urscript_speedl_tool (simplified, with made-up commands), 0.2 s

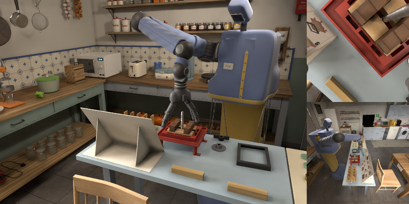R 126 480 1074, 1 100 1, 94 -1 34, 152, tips 0 -92 177, 15 91 178, -15 91 178. Base. Camera 1520, -1 33 94, 100 3 0

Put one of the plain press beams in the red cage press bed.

speedl(in_tool([-0.234, -0.048, 0.139, -0.02, -0.02, 1.20]), a=5)
rq_move(0)
set_thumb([0.000, 0.000, 0.000])
set_index([0.000, 0.000, 0.000])
set_middle([0.000, 0.000, 0.000])
set_base([0.000, 0.000, 0.00])
